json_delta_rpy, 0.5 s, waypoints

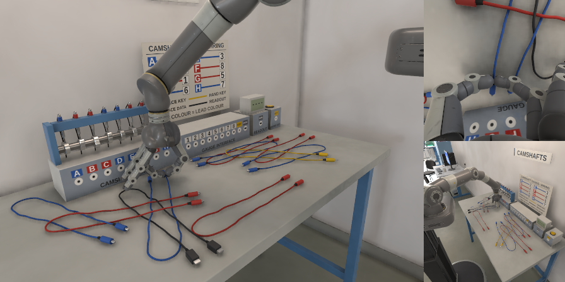R 581 488 875, 0 0 -100, 6 100 0, 0, tips 0 -14 158, 30 118 163, 0 9 160, -30 118 163. Base. Camera -194 713 1255, 84 -43 -33, -46 -89 -4

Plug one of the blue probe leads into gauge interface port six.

{"arm": {"position": {"x": 0.3, "y": 0.1, "z": 17.6}, "rotation": {"roll": -0.1, "pitch": 0.1, "yaw": 0.0}, "thumb": {"thumb_x": 0.0, "thumb_y": 7.0, "thumb_z": -4.0}, "index": {"index_x": 0.0, "index_y": -14.2, "index_z": 9.2}, "middle": {"middle_x": 0.0, "middle_y": -11.9, "middle_z": -7.0}, "ring": {"ring_x": 0.0, "ring_y": -14.2, "ring_z": 9.2}}}
